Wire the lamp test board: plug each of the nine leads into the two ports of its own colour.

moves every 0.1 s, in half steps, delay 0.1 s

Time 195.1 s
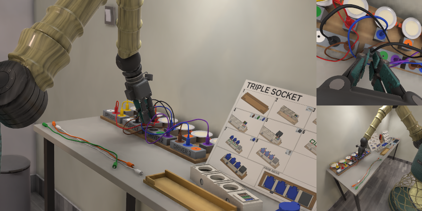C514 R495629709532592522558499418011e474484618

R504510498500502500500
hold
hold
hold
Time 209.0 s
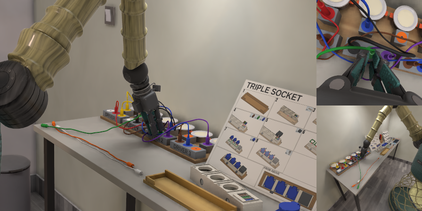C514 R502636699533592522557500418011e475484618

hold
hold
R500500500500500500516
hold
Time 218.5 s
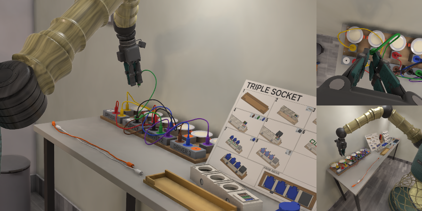C514 R482605762522595521550507413011e475505638

R530574508501488478500
R506584494501492486500e481522523
R487582483e487518517
R476568473e487506509
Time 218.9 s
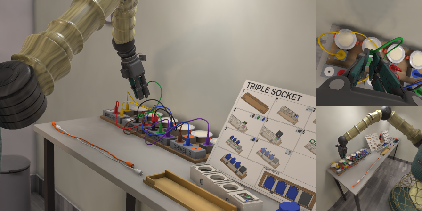C514 R487621763533591523556500417011e470509643

R470546466e486490501
R474532472e490492499
R489522487e496502504
R498518498e500508504
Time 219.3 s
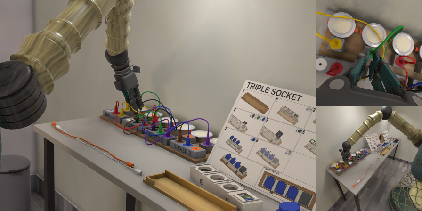C514 R482630757533591523557500418011e467509645

R502508502500500500500e502504502
hold
hold
hold
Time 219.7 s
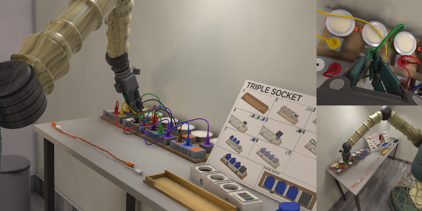C514 R482632757533591523557500418011e467510645

hold
R500504498
R500508498
R500512500
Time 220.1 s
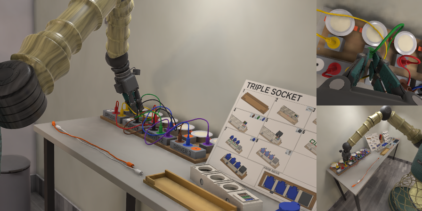C514 R482632757533591523557500418011e467510645

R500516500
R500518500
R498518500
R498524500
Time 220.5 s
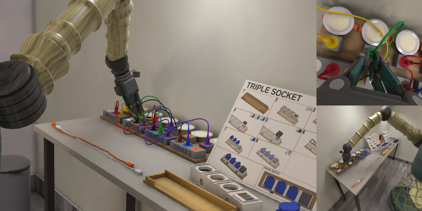C514 R482635757534591524557500418011e467511646

R500528500
hold
R500520500
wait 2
R500508500
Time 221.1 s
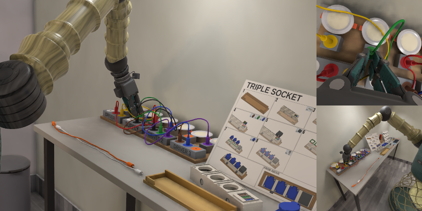C514 R482636757534591524557500418011e465512647

R500498500
R500496500
hold
R498496500
